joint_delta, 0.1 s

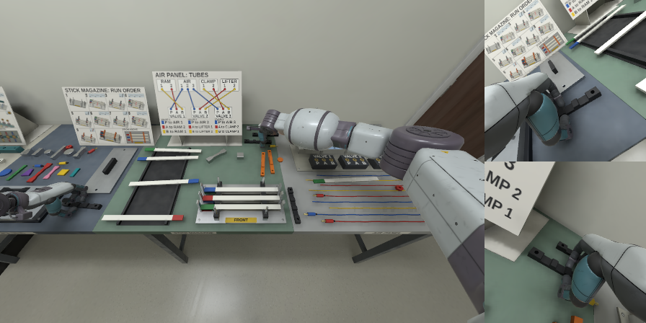R joints 97 30 -94 77 44 -56 67, 898 -113 817, 0 0 -100, 100 -7 0, 5, tips 24 40 131, 27 77 133, 9 54 87. L joints 102 99 -111 100 90 -20 -7, 510 674 819, 1 0 -100, -100 10 -1, 9, tips 24 -37 133, 26 -80 135, 9 -54 93. Torso joints 477. Base. Head 0 48. Camera 196 -1 1438, 67 0 -74, 0 -100 0

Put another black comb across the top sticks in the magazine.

R500498499497503499497496t500503500i500497500m500500496 L499498499498500499499496t500498500i500504501m499500500 B500500500 E500500
